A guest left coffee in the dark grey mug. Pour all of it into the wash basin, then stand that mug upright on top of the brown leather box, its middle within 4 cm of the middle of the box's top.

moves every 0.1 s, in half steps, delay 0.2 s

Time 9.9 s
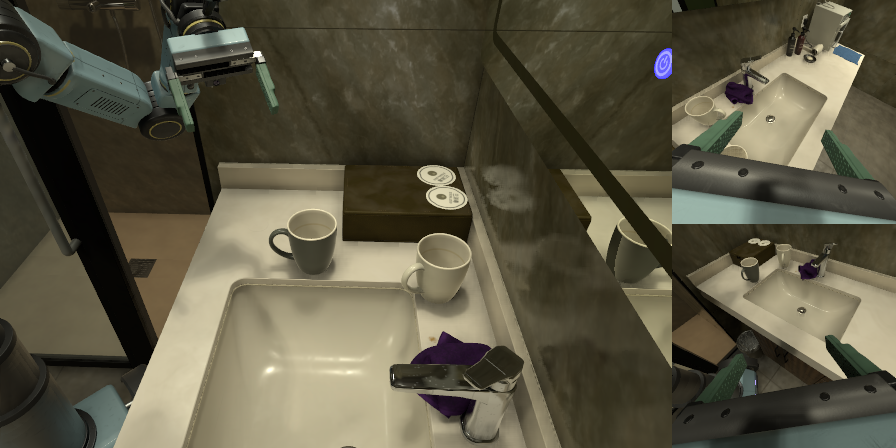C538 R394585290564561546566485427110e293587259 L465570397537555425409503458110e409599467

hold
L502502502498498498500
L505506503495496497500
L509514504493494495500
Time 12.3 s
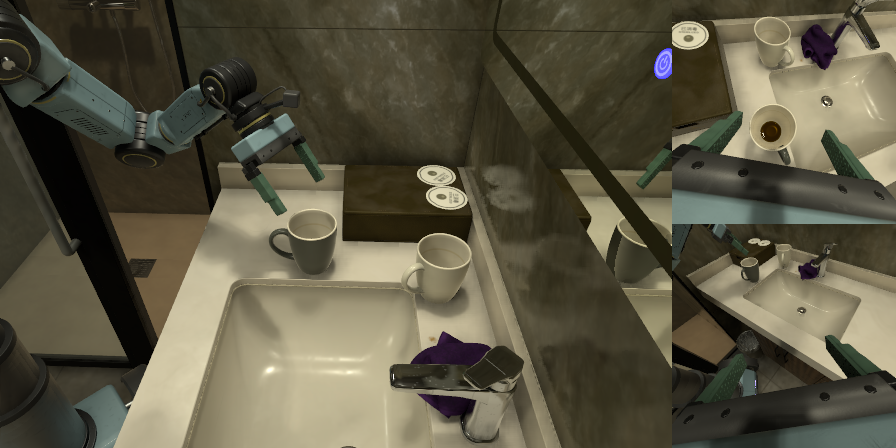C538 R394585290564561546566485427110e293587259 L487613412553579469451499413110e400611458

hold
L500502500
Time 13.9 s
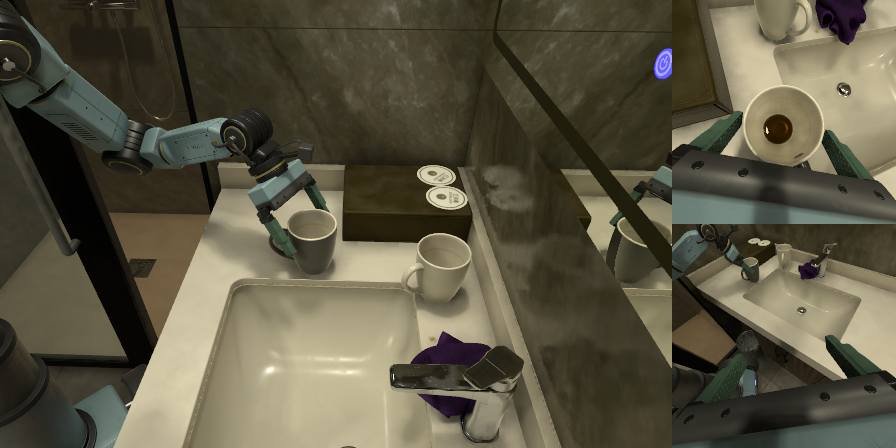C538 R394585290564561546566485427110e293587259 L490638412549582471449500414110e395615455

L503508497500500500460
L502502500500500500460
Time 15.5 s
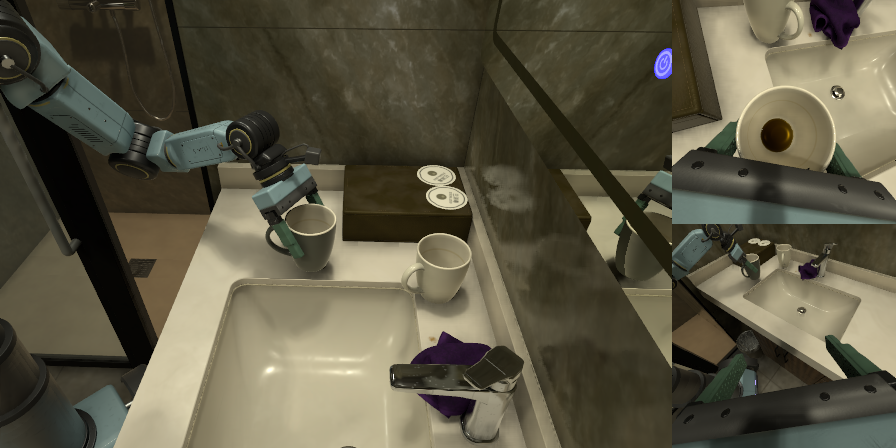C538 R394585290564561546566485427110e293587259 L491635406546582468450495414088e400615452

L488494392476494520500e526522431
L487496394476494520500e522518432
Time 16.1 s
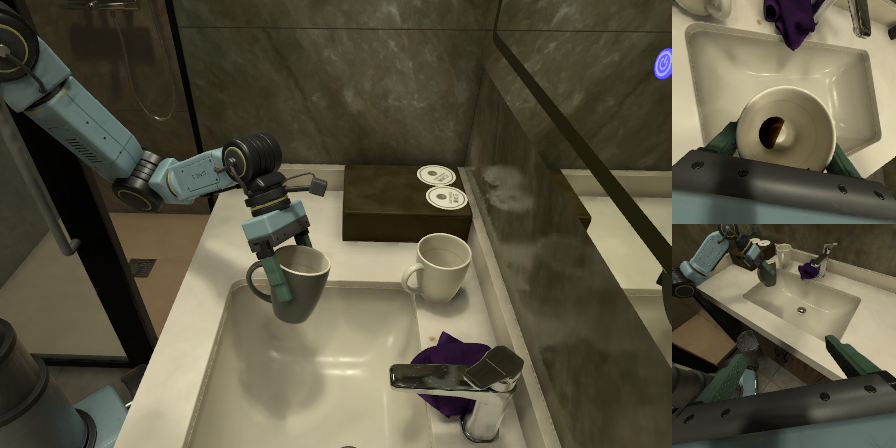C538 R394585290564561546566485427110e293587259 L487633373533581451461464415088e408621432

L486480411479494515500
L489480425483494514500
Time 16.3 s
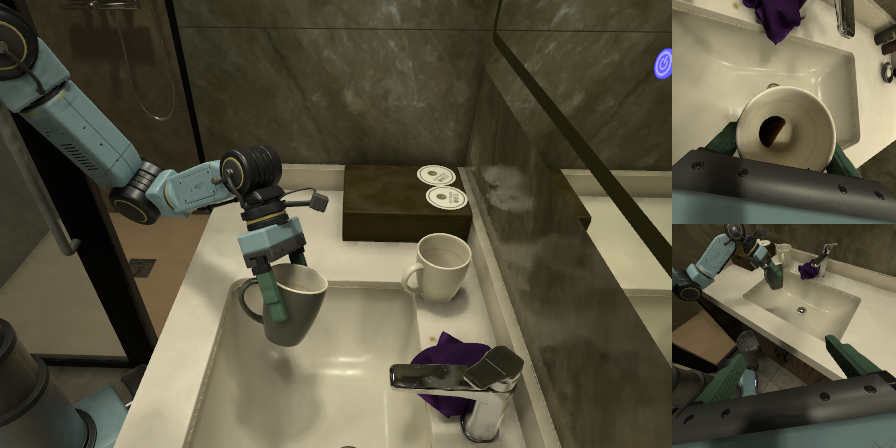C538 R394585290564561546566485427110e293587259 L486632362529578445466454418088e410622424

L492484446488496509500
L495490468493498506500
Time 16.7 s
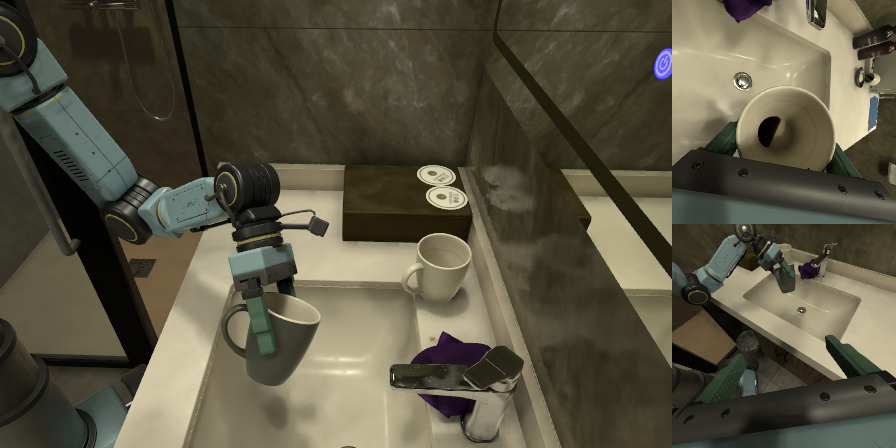C538 R394585290564561546566486427110e293587259 L483628345524574437475442423088e411622412

hold
hold
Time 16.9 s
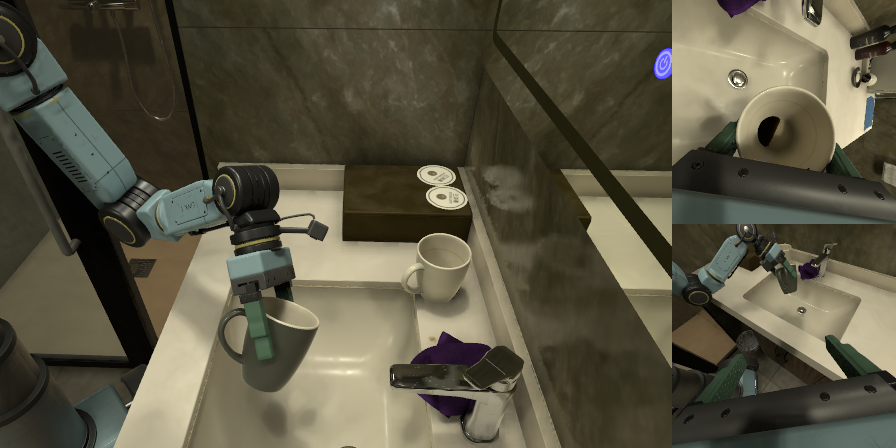C538 R394585290564561546566485427110e293587259 L483628344523573436476440423088e411622411

hold
L500498502495498503500
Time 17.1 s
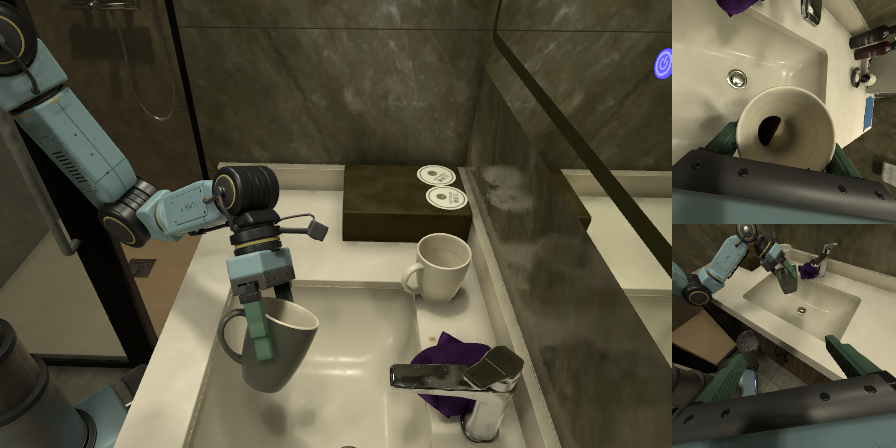C538 R394585290564561546566485427110e293587259 L483628343523573436476440424088e411622411

L500500502489496507500
L500502500484494512500
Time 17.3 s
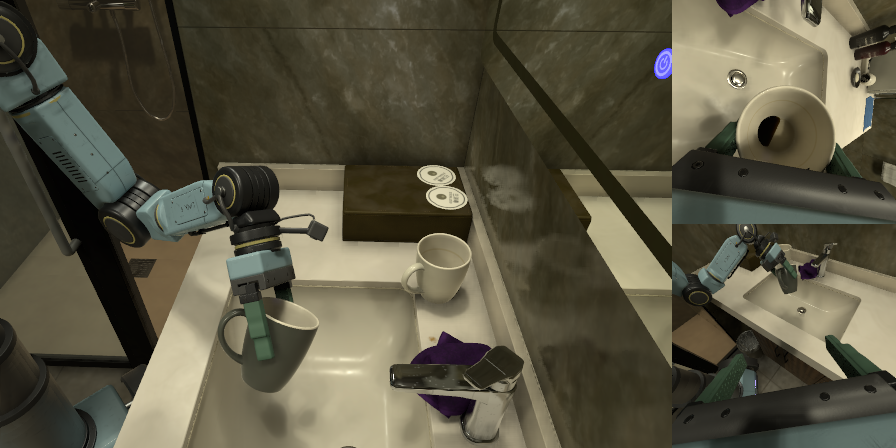C538 R394585290564561546566485427110e293587259 L483628344523573436476440424088e411622411

L500504500479492517500
L502506500476492520500
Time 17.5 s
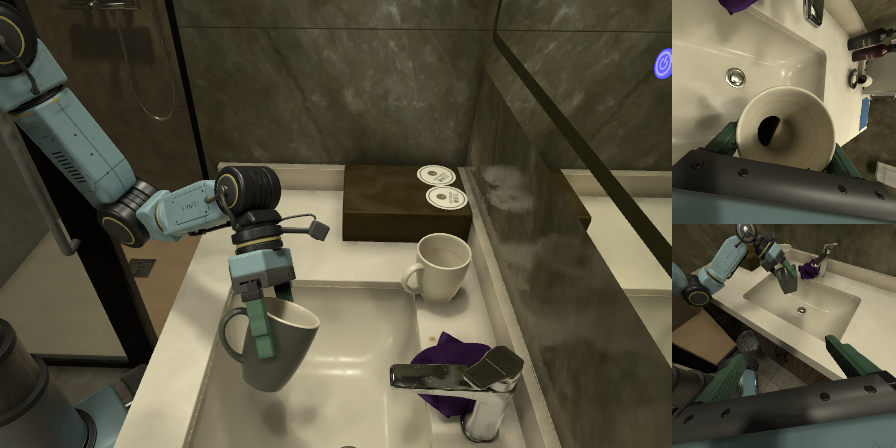C538 R394585290564561546566485427110e293587259 L483628344522571433478437426088e410623411

L502506502476492520500
L504506501476492520500e486504483
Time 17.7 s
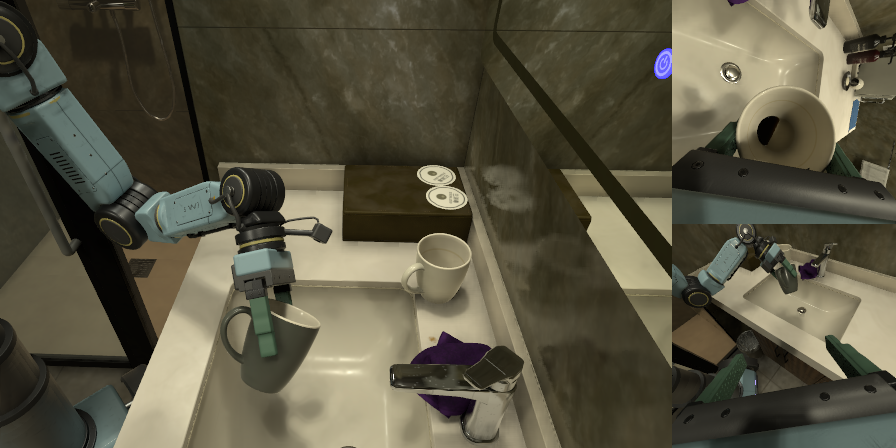C538 R394585290564561546566485427110e293587259 L483628344520567429485430430088e409623410

L504508501476492520500
L504506501475492518500
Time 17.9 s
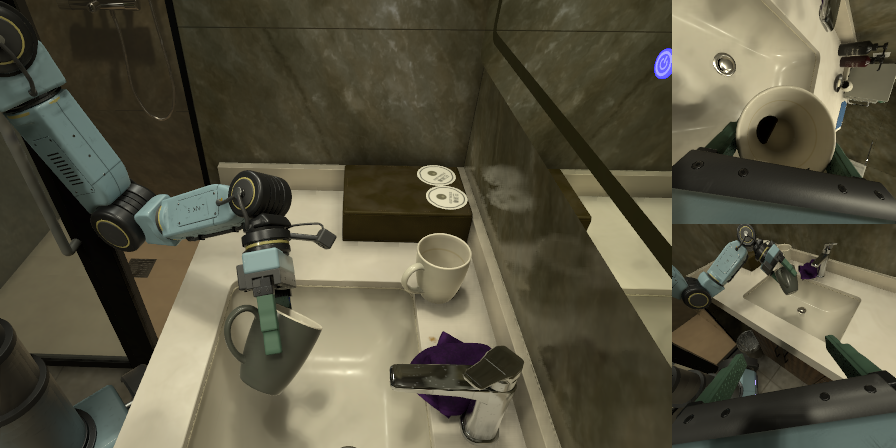C538 R394585290564561546566485427110e293587259 L484629344517561423492423437088e408624409

L503506505476492520500
L503506505474492520500
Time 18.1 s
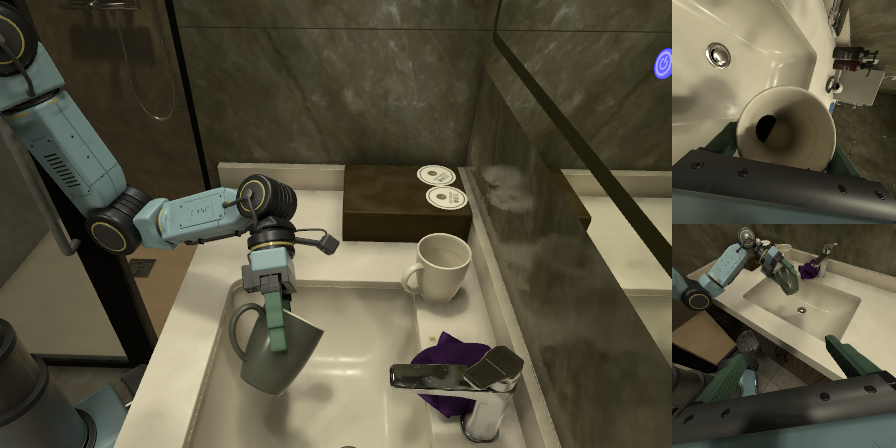C538 R394585290564561546566485427110e293587259 L484630344515555418500417444088e406624407

L505506505474492520500
L508504506476492520500
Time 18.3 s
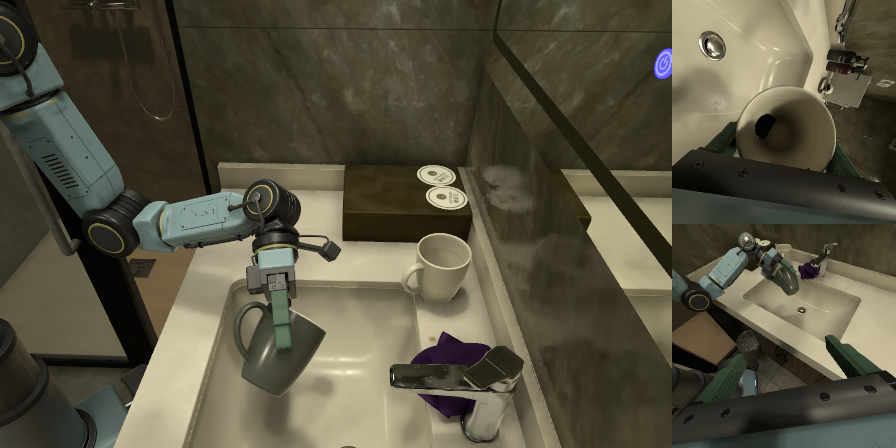C538 R394585290564561546566485427110e293587259 L485631344514549414508413452088e405624406

L508500508476492520500
L506498509476492520500
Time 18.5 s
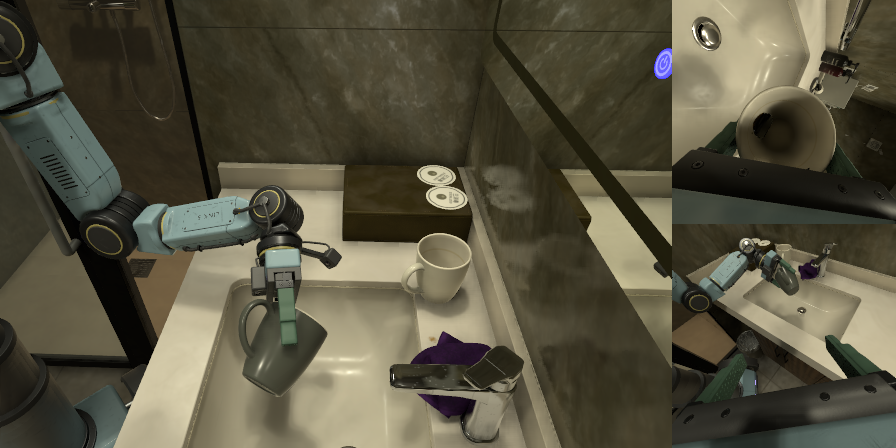C538 R394585290564561546566485427110e293587259 L485632345513541410517409462088e405624405

L506496509476490520500e494500483
L506492509476490520500e496500480
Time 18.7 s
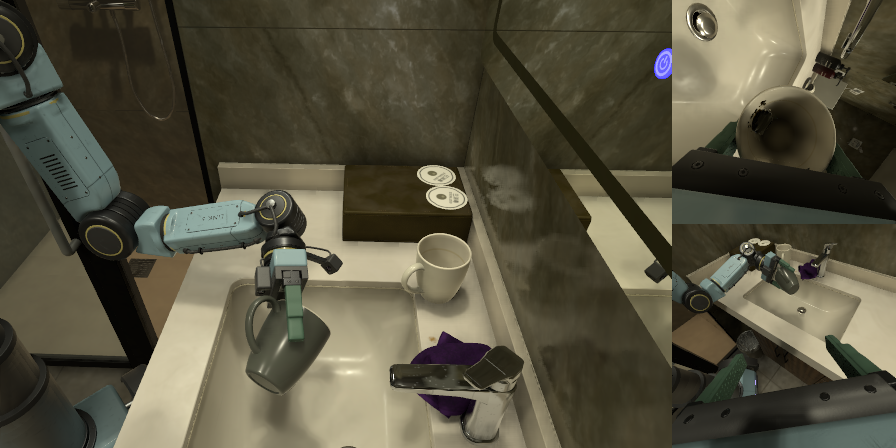C538 R394585290564561546566486427110e293587259 L486632345513533407525408471088e404624405

L506490509474492520500
L508488510474492520500
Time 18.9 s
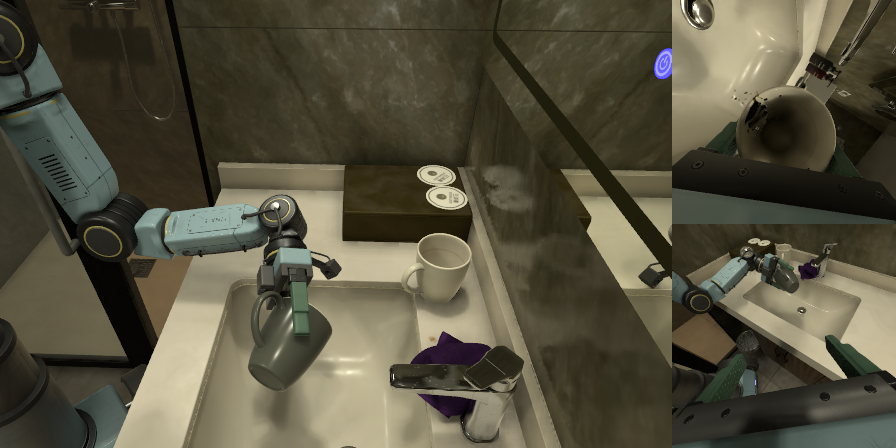C538 R394585290564561546566485427110e293587259 L487632346514525404533408480088e404624403

L508488510476492520500
L507490511476492520500
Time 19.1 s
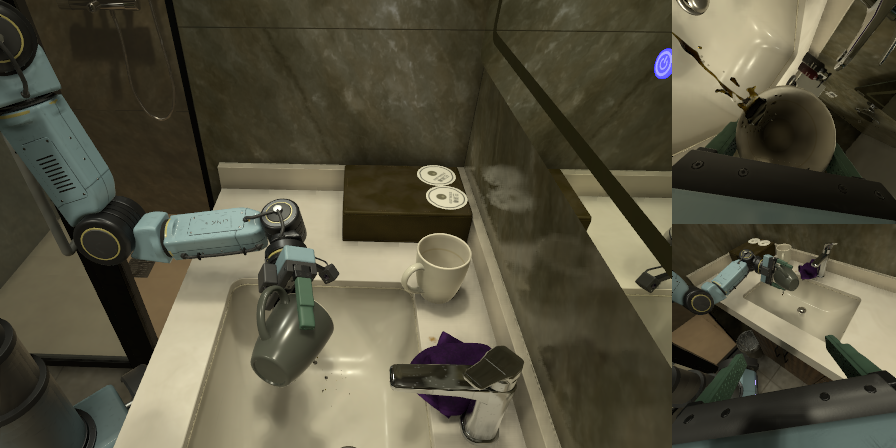C538 R394585290564561546566486427110e293587259 L488631347516517403540409490088e403624402

L507490513475492518500
L507492513475492518500
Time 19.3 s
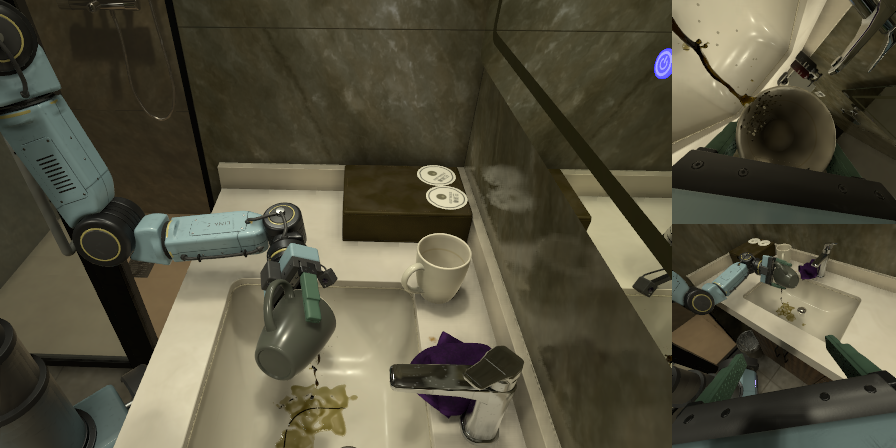C538 R394585290564561546566486427110e293587259 L489630349518509402548412500088e403624401

L507492511479494517500
L504494507484496512500
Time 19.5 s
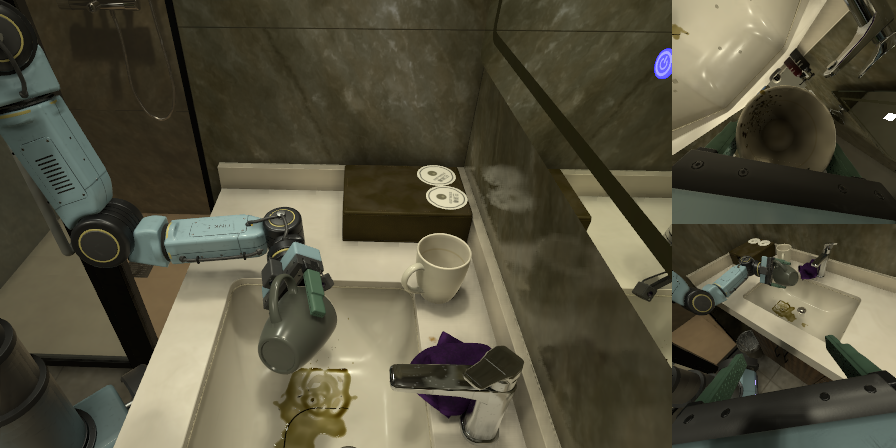C538 R394585290564561546566485427110e293587259 L489629350520502402554416510088e403624400

L501496506489496507500
L500498502
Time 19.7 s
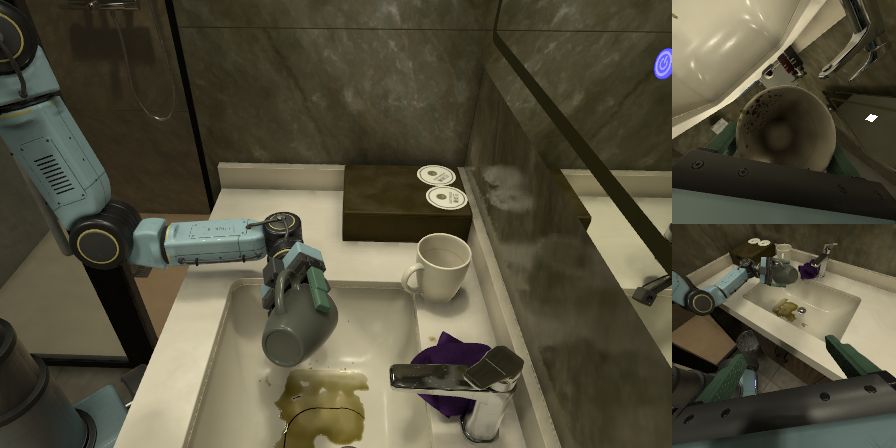C538 R394585290564561546566485427110e293587259 L490628351523495403559421518088e402624399

Le500498492
hold
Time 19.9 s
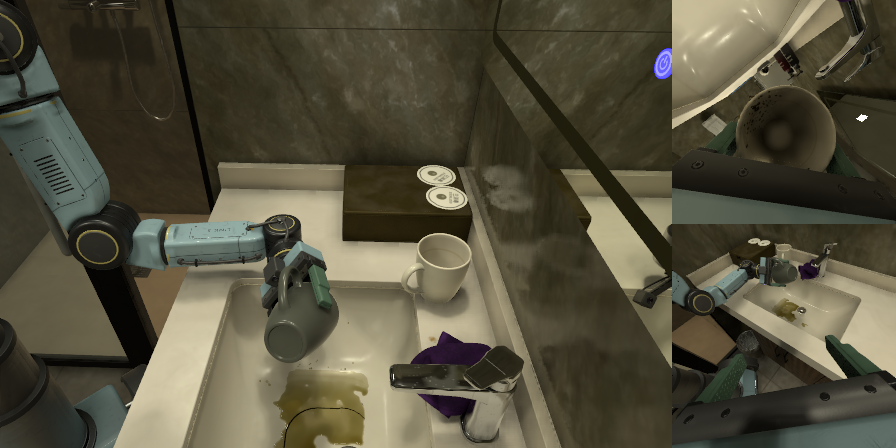C538 R394585290564561546566485427110e293587259 L490628352524491403561424522088e402624398

hold
hold
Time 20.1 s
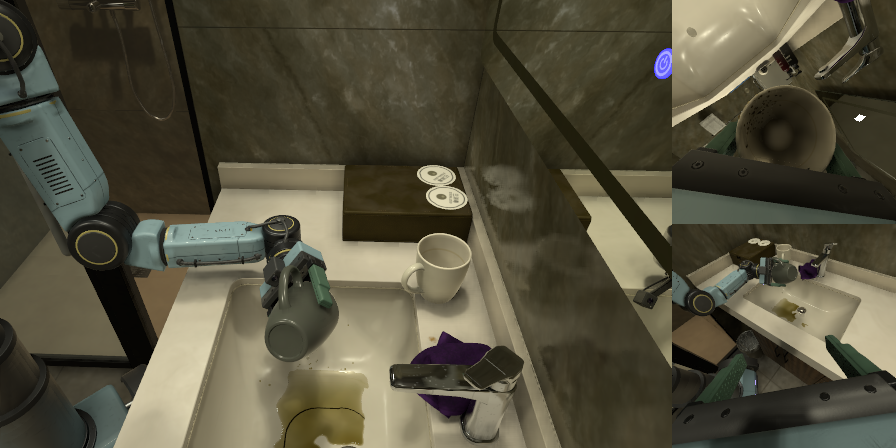C538 R394585290564561546566485427110e293587259 L490627352525491403561424522088e402624398

L498500498504500499500
L497502497510500498500
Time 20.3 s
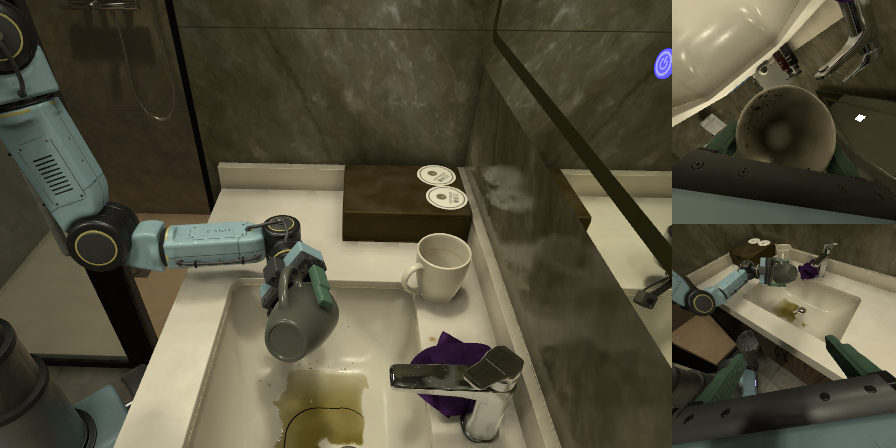C538 R394585290564561546566485427110e293587259 L490627352524491403561424522088e402624397

L496502491518502496500
L497500488523502493500
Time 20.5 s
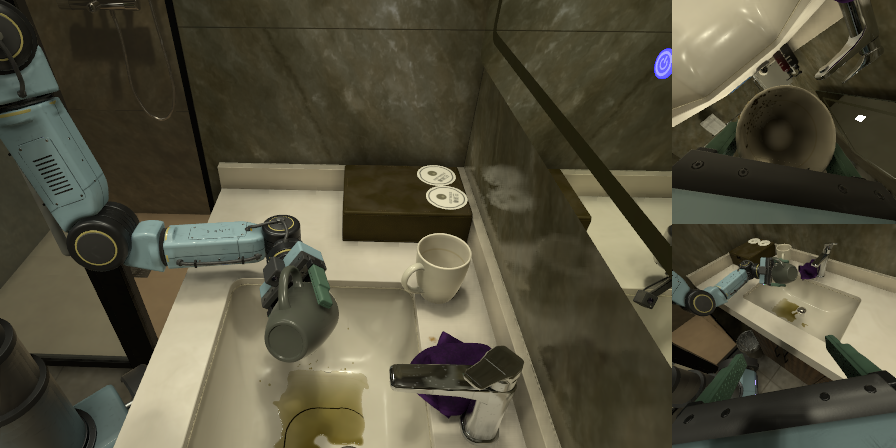C538 R394585290564561546566485427110e293587259 L490628352524492403561423521088e402624398

L497500486529500492500
L495500485533500491500
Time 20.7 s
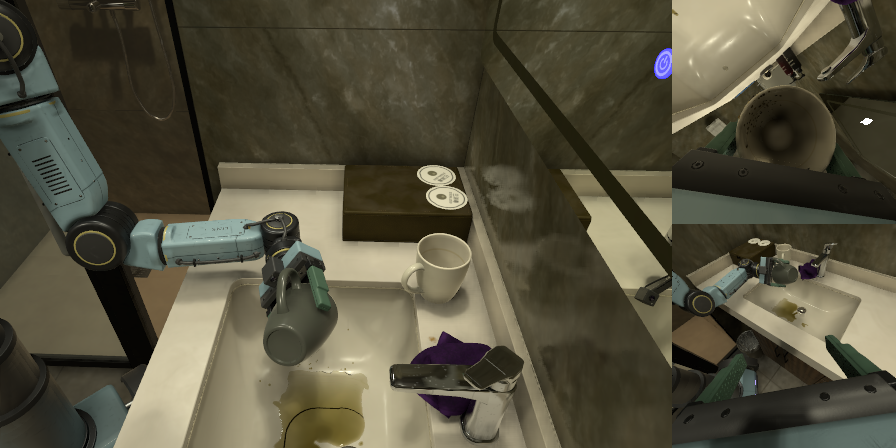C538 R394585290564561546566486427110e293587259 L490628351524498403560421516088e401624398

L495498485533500491500
L497496488533500491500
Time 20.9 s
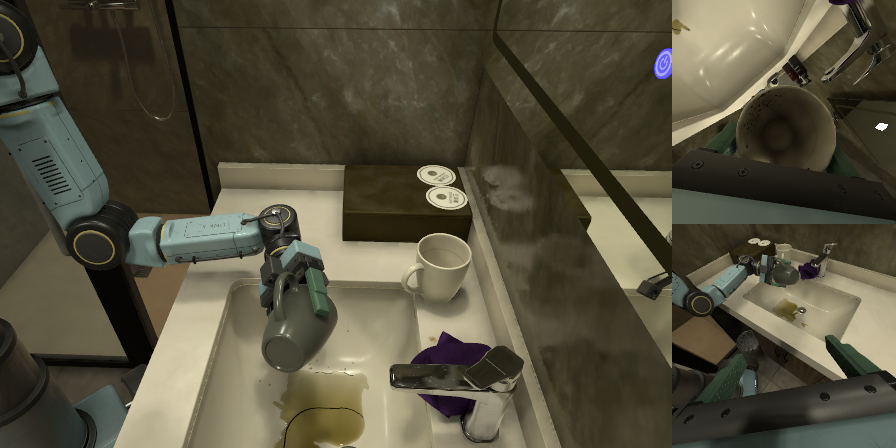C538 R394585290564561546566486427110e293587259 L490628349524508403557418507088e401625399

L499494494535502490500e505500505
L503490503535502490500
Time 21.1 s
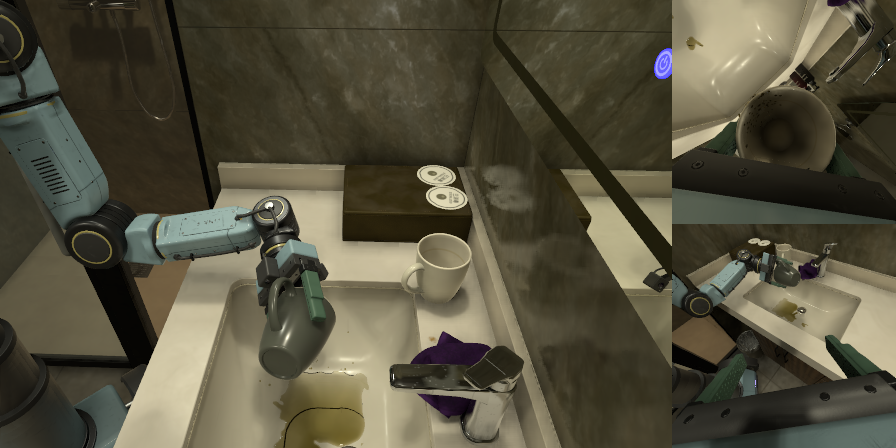C538 R394585290564561546566486427110e293587259 L489628348524520405554416496088e400625400

L508484519533500491500
L516480533535500490500
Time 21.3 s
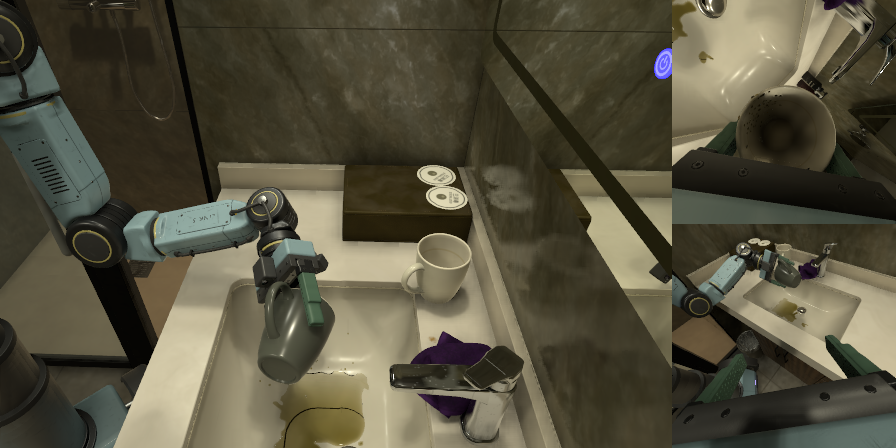C538 R394585290564561546566486427110e293587259 L489628347525532409550415484088e401625401

L523478550533500491500
L531476567533502491500
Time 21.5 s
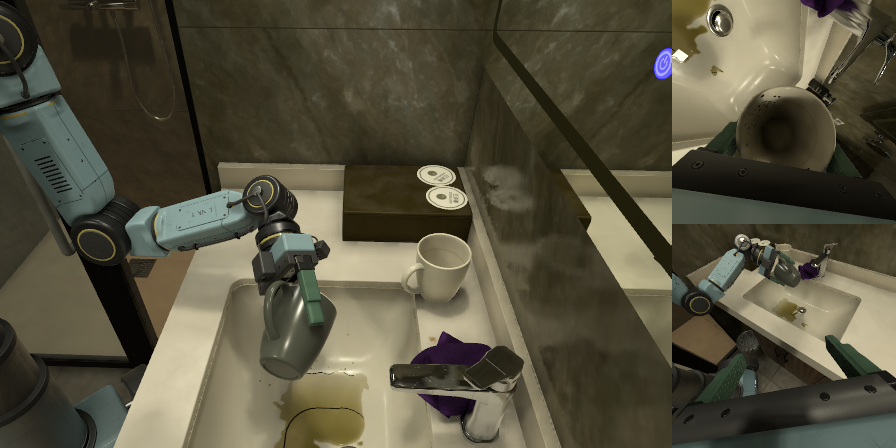C538 R394585290564561546566486427110e293587259 L490627349526543413547416473088e403625403

L536476580531502491500e549482544
L540476587531500491500e547478547
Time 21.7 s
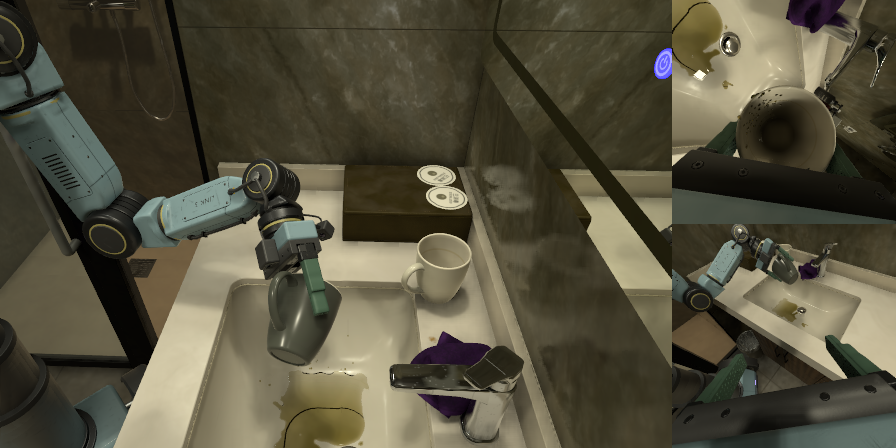C538 R394585290564561546566485427110e293587259 L492624354528553420544419462088e407624407

L541478591531500491500e547474553
L541480593531500491500e545472555
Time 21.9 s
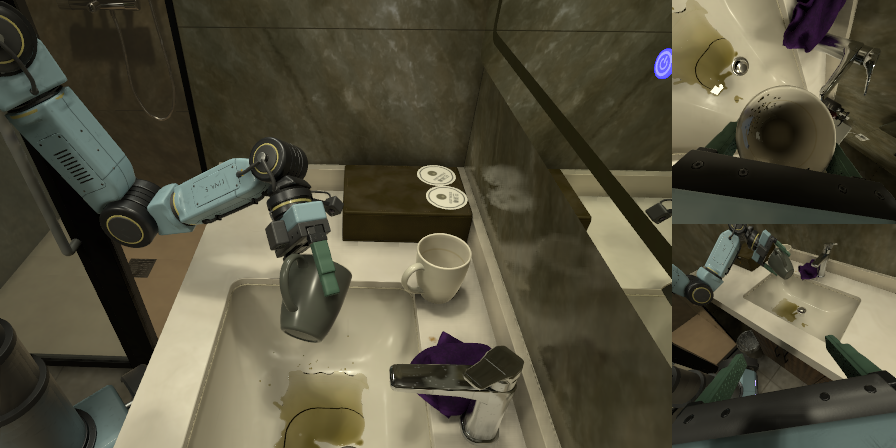C538 R394585290564561546566485427110e293587259 L496622362530561427541422452088e413622412

L543482593531500491500e541470554
L543484593531502491500e536466553
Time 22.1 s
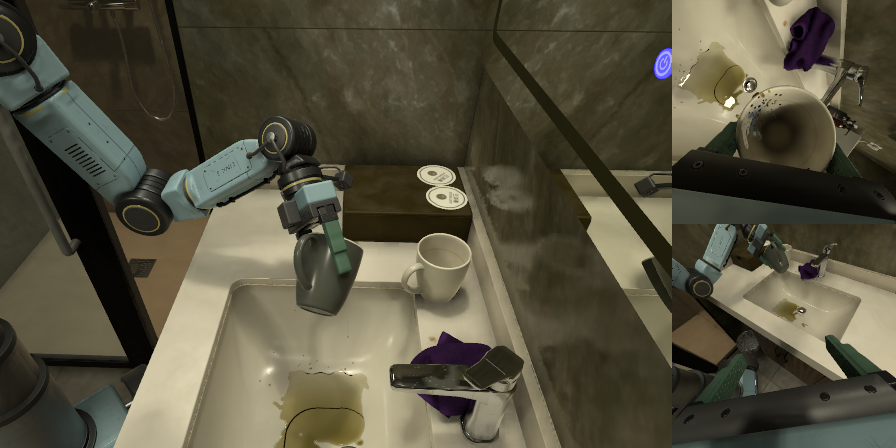C538 R394585290564561546566485427110e293587259 L501620372532568434538427443088e418619418

L544486595531502491500e534460570
L544490597530500489500e528456580
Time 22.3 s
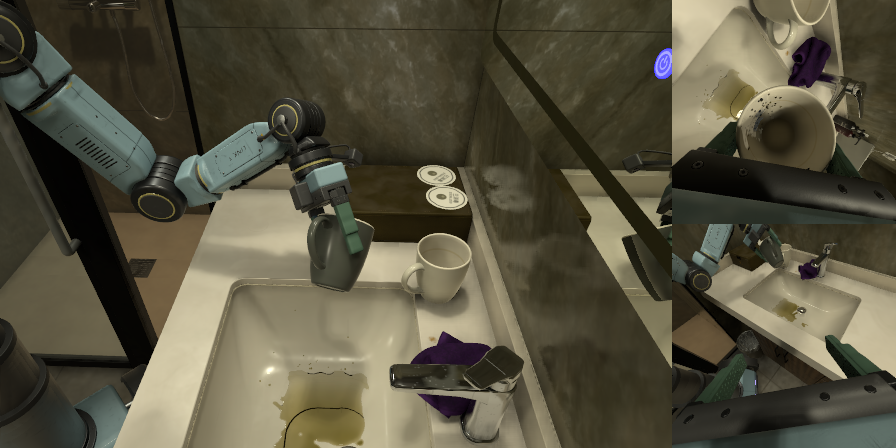C538 R394585290564561546566486427110e293587259 L506618382534574443536433435088e423616423

L546492596532500489500
L547492598535500490500
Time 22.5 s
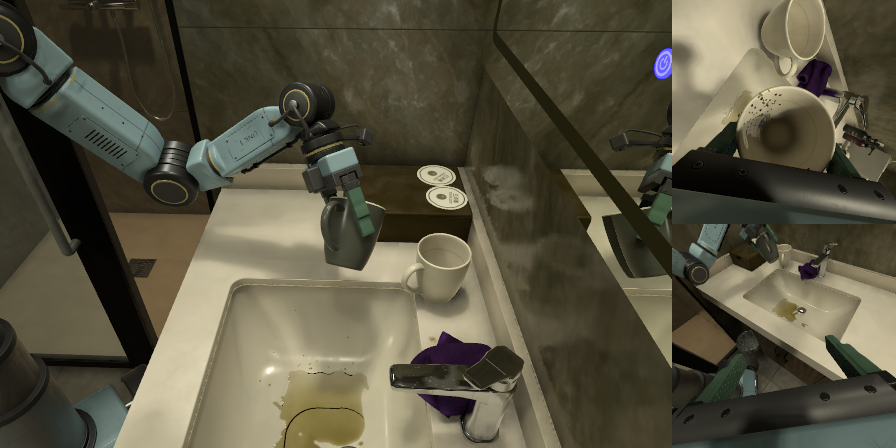C538 R394585290564561546566485427110e293587259 L511616393537579452533440427088e426611431

L547494600535500490500
L547494602535500490500
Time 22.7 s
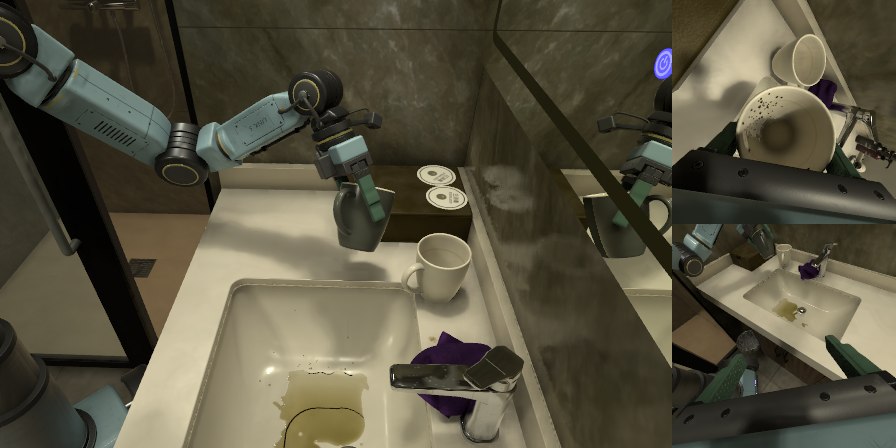C538 R394585290564561546566485427110e293587259 L516616404540583462531448420088e429607439

L547494602535500490500e516462533
L547496602534500488500e512466528
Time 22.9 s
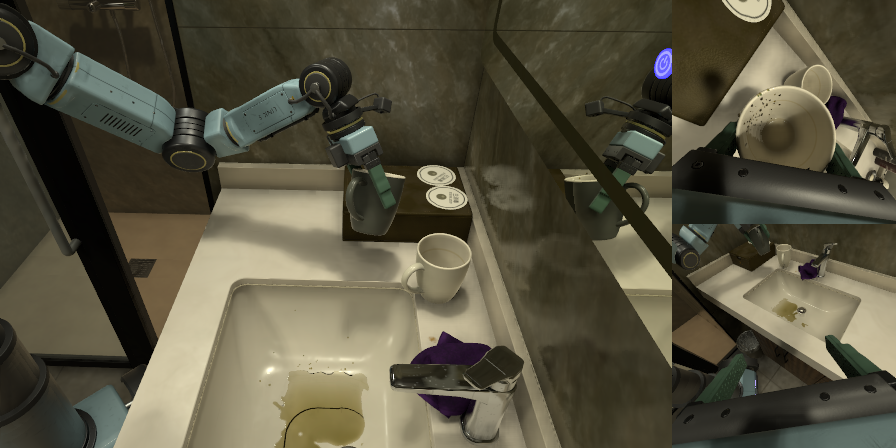C538 R394585290564561546566486427110e293587259 L521615415543586473529458414088e431602444

L547500598534500488500e511464530
L546502596535500490500e509454541
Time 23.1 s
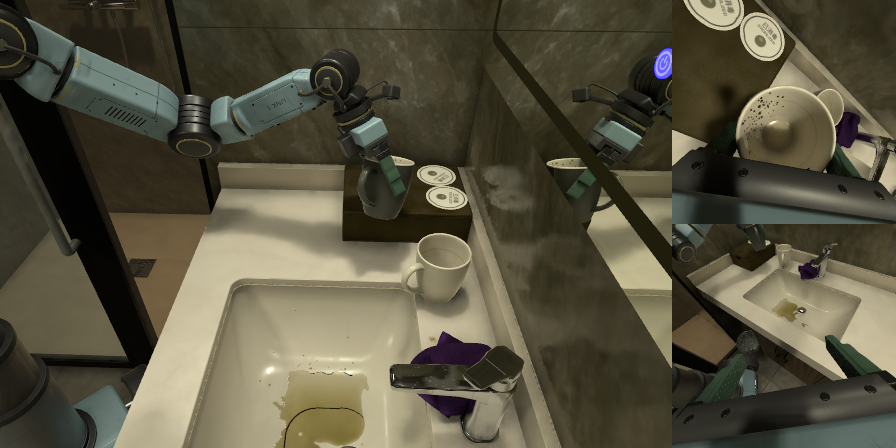C538 R394585290564561546566485427110e293587259 L527615426546587485528469409088e433597448

L542506587531500491500e509458533
L535510574527500492500e506464525
